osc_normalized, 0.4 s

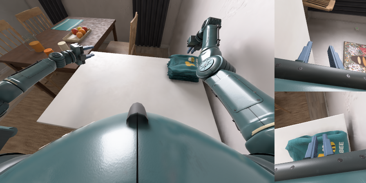R 718 -374 909, 42 -8 -91, -15 -99 1, 15. L 685 301 933, 82 -51 -25, 14 -25 96, 43. Base. Head 0 54. Camera 102 0 1286, 58 0 -81, 0 -100 0

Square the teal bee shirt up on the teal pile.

[0.009, -0.005, -0.016, 0.005, -0.005, -0.001, 0.73, 0.000, 0.000, 0.000, 0.000, 0.000, 0.000, 0.22, 0.000, 0.000, 0.000, 0.000, 0.000]
